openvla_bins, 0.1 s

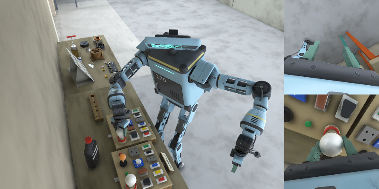R -140 250 1482, 2 78 63, 83 34 -45, 58. L 540 412 1304, 3 78 63, -51 55 -66, 68. Base. Camera 1258, -2 -78 -63

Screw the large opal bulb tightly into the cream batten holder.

128 128 128 128 160 154 123 128 128 128 128 128 128 158 128 128 128
